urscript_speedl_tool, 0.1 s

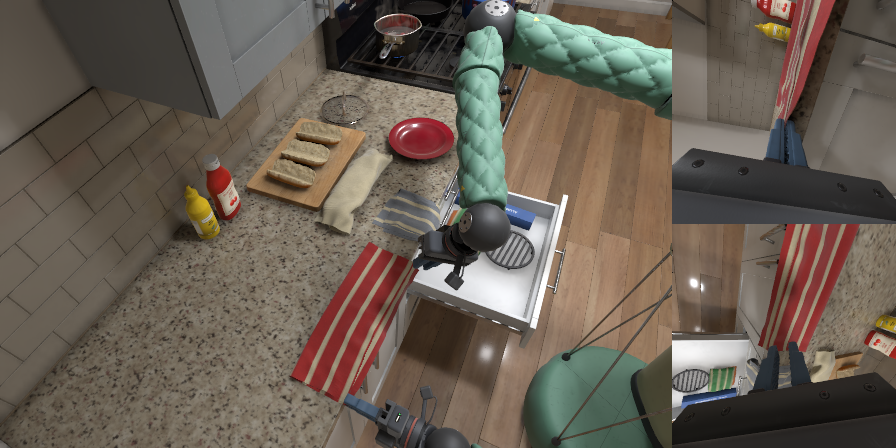R 125 804 547, -44 87 24, -90 -43 -7, 15. L -46 927 295, -87 4 49, 3 100 -3, 2. Base. Camera 1366, -6 76 64, 100 8 0

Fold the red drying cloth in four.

speedl(in_tool([0.000, 0.000, 0.000, 0.00, 0.00, 0.00]), a=5) # right
rq_move(221) # right
speedl(in_tool([0.001, 0.000, -0.014, 0.00, 0.00, 0.00]), a=5) # left
rq_move(255) # left
set_base([0.000, 0.000, 0.00])
